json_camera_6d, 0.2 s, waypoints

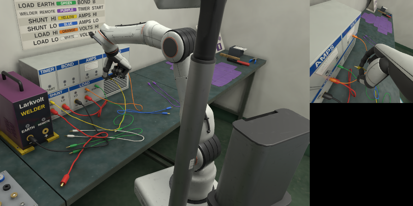R -235 -123 1297, -39 78 49, 62 -17 77, 0, tips 23 53 155, 29 77 157, 9 65 86, -15 62 77, -32 61 70. Base. Camera 717, 8 -87 -49
{"arm": {"position": [-0.235, -0.123, 1.297], "rotation": [-0.681, -0.602, 0.416, 0.620, -0.171, 0.766], "gripper": 0.000, "thumb": [0.023, 0.053, 0.155], "index": [0.029, 0.077, 0.157], "middle": [0.009, 0.065, 0.086], "ring": [-0.015, 0.062, 0.077], "little": [-0.032, 0.061, 0.070]}, "base": [0.000, 0.000, 0.000]}

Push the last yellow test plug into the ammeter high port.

{"arm": {"position": [-0.235, -0.123, 1.297], "rotation": [-0.681, -0.602, 0.417, 0.620, -0.171, 0.766], "gripper": 0.000, "thumb": [0.025, 0.065, 0.148], "index": [0.029, 0.066, 0.151], "middle": [0.009, 0.064, 0.088], "ring": [-0.015, 0.062, 0.079], "little": [-0.031, 0.060, 0.071]}, "base": [0.000, 0.000, 0.000]}
